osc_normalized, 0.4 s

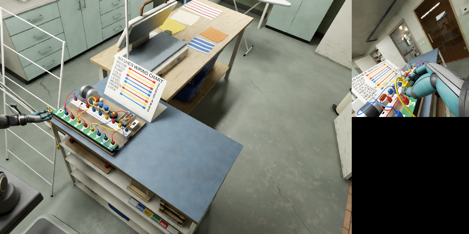R 500 146 1071, 98 -3 -20, -2 -100 5, 12, tips 13 28 105, 18 53 105, 3 52 105. Base. Camera -66 -821 2156, 63 25 -73, 48 -87 12

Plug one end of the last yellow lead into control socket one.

[0.315, 0.119, -0.178, 0.000, 0.000, 0.000, 1.00, 0.000, 0.000, 0.000, 0.000, 0.000, 0.000, 0.000, 0.000, 0.000, 0.000, 0.000, 0.000]
